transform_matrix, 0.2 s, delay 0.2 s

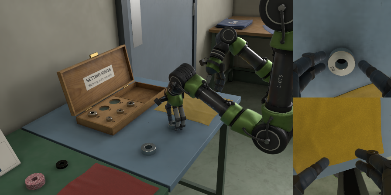R 385 -87 82, 0 0 -100, -26 -97 0, 44, tips 0 -31 145, 12 30 147, -12 31 147. L 454 150 22, 0 0 -100, 82 -58 0, 56, tips 0 37 146, 12 -36 147, -12 -36 147. Base. Camera -41 1047 625, 52 -74 -43, -83 -55 -6
right matrix: 0.966 -0.259 -0.003 0.385 -0.259 -0.966 -0.001 -0.087 -0.003 0.002 -1.000 0.082; gripper: 0.044; thumb: 0.000 -0.031 0.145; index: 0.012 0.030 0.147; middle: -0.012 0.031 0.147
left matrix: 0.575 0.818 0.001 0.454 0.818 -0.575 0.000 0.150 0.000 0.001 -1.000 0.022; gripper: 0.056; thumb: 0.000 0.037 0.146; index: 0.012 -0.036 0.147; middle: -0.012 -0.036 0.147
base: 0.000 0.000 0.000

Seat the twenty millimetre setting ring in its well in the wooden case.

right matrix: 0.966 -0.259 -0.003 0.385 -0.259 -0.966 -0.001 -0.087 -0.003 0.002 -1.000 0.083; thumb: 0.000 -0.030 0.145
left matrix: 0.575 0.818 0.001 0.454 0.818 -0.575 0.000 0.150 0.001 0.001 -1.000 0.022; gripper: 0.044; thumb: 0.000 0.030 0.146; index: 0.012 -0.029 0.147; middle: -0.012 -0.030 0.147
